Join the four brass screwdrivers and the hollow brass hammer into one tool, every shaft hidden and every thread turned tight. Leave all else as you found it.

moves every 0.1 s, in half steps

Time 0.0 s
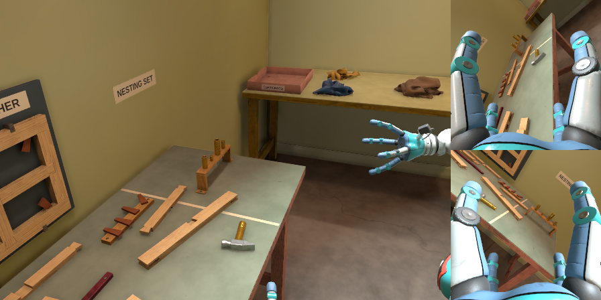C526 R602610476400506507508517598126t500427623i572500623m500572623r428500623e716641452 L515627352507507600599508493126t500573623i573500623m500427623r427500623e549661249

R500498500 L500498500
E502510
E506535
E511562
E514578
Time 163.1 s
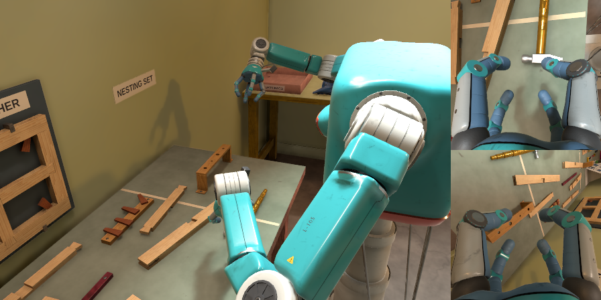C526 R518600567473566430406467506050t500468623i531500623m500532623r468500623e601583587 L500640443498579562594481528055t500535623i534500623m500466623r466500623e516606339

done
